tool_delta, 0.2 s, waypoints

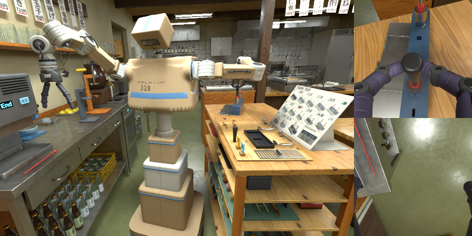R -508 157 739, 0 100 0, 96 0 -28, 126, tips 0 -74 146, 0 74 147. L 492 217 1489, 23 63 74, 95 0 -30, 17, tips 0 17 144, 0 -17 146. Base. Camera 1296, -1 30 95, 100 4 0

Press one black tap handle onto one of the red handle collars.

R500500500500500500500i500500500 L491500506500498500486t500474487i500540476 B500500500
